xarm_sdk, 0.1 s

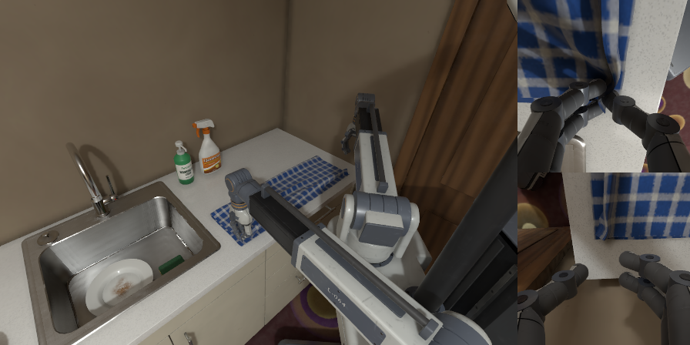R -28 -711 1025, 0 0 -100, 71 -70 1, 30, tips 0 -24 145, 12 23 147, -12 23 146. L 430 -274 940, 0 0 -100, -71 70 0, 0, tips 0 6 146, 12 -5 148, -12 -5 147. Camera 323 340 1675, 6 -80 -60, -100 -7 -1
right.set_servo_cartesian([-27.6, -711.2, 1025.2, 179.7, 0.0, 45.3])
right.set_gripper_position(200)
right.move_thumb(0.0, -23.9, 145.4)
right.move_index(11.5, 23.0, 146.6)
right.move_middle(-11.5, 22.7, 146.4)
left.set_servo_cartesian([429.7, -273.8, 940.0, -179.8, -0.2, -134.8])
left.set_gripper_position(0)
left.move_thumb(0.0, 5.6, 146.2)
left.move_index(11.5, -4.8, 147.7)
left.move_middle(-11.5, -5.3, 147.2)

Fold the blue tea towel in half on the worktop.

right.set_servo_cartesian([-27.6, -711.4, 1025.1, 179.7, 0.0, 45.3])
right.set_gripper_position(203)
right.move_thumb(0.0, -24.1, 145.4)
right.move_index(11.5, 23.5, 146.5)
right.move_middle(-11.5, 22.7, 146.3)
left.set_servo_cartesian([429.9, -273.0, 943.9, -179.8, -0.2, -134.8])
left.move_thumb(0.0, -28.5, 122.1)
left.move_index(11.5, 24.3, 130.2)
left.move_middle(-11.5, 21.8, 131.0)
